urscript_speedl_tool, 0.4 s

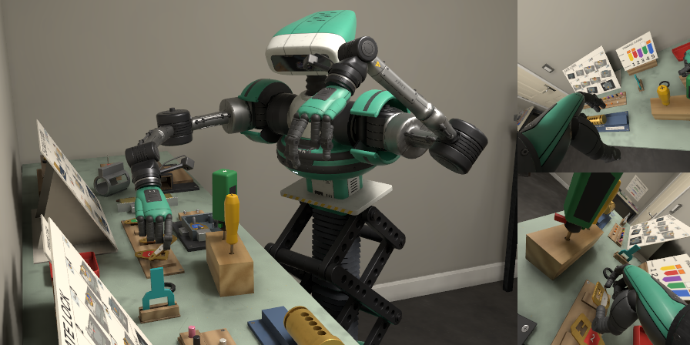R -221 528 1318, 1 100 -5, 34 -5 -94, 23, tips 17 21 106, 17 73 107, 6 45 64, -10 42 58, -22 41 52. L 93 285 1159, -5 100 -4, 70 7 71, 82, tips 15 2 124, 24 -95 125, 6 -95 125, -10 -40 66, -22 -39 60. Base. Camera 577, 0 26 97, 100 1 0

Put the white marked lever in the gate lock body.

speedl(in_tool([-0.001, -0.112, -0.051, 0.00, -0.01, 0.06]), a=5) # right
rq_move(235) # right
set_thumb([0.000, 0.000, 0.000]) # right
set_index([0.000, 0.000, 0.000]) # right
set_middle([0.000, 0.000, 0.000]) # right
set_ring([0.000, 0.000, 0.000]) # right
set_little([0.000, 0.000, 0.000]) # right
speedl(in_tool([0.000, 0.000, 0.000, 0.00, 0.00, 0.00]), a=5) # left
rq_move(38) # left
set_thumb([0.000, 0.000, 0.000]) # left
set_index([0.000, 0.000, 0.000]) # left
set_middle([0.000, 0.000, 0.000]) # left
set_ring([0.000, 0.000, 0.000]) # left
set_little([0.000, 0.000, 0.000]) # left
set_base([0.000, 0.000, 0.000])
